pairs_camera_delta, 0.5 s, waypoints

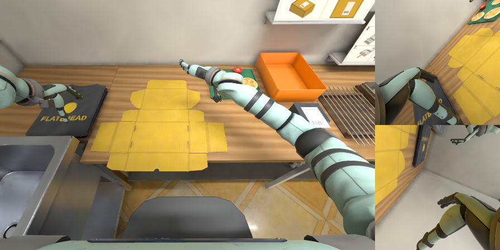R 24 -237 611, -11 -58 80, -95 -17 -25, 81, tips 13 -10 103, 18 89 104, 3 90 105. L -371 -55 485, 0 56 83, 0 83 -56, 81, tips 13 10 103, 18 -89 104, 3 -89 105. Base. Head 0 52. Camera 1426, 0 -56 -83

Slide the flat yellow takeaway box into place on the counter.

R: position x=+38 y=+101 z=+70 rotation rx=-45.7 ry=-14.5 rz=+24.3 thumb thumb_x=+0 thumb_y=+0 thumb_z=+0 index index_x=+0 index_y=+0 index_z=+0 middle middle_x=+0 middle_y=+0 middle_z=+0 | L: position x=+0 y=+0 z=+0 rotation rx=-0.1 ry=+0.0 rz=+0.0 | base forward=+0 left=+0 turn_left=+0.0
